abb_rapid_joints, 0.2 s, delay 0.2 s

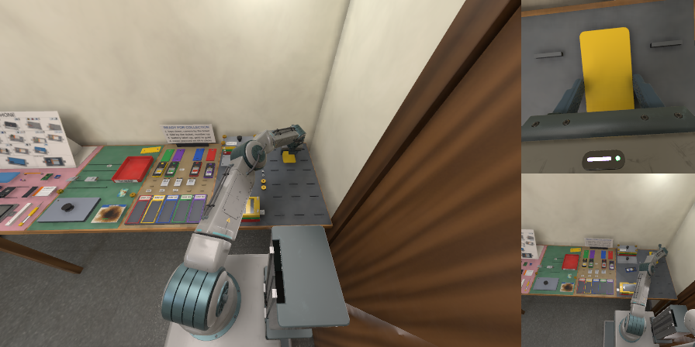R joints 103 75 -42 46 66 53 -54, -261 -721 23, 1 -44 -90, -100 0 -1, 72. Torso joints 545. Base. Head -91 47. Camera -78 70 704, -1 -68 -74, -100 2 0
MoveAbsJ [102.8,74.9,-42.1,46.1,65.9,53.4,-54.2], vmax, fine, tool0;
g_MoveTo 71.6;
Set_torso [545.1];
Set_base [0.0,0.0,0.0];
Set_head [-91.2,47.4];

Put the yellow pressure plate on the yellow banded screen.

MoveAbsJ [100.7,65.7,-41.7,54.0,63.4,57.0,-59.4], vmax, fine, tool0;
g_MoveTo 65.6;
Set_head [-91.1,47.4];
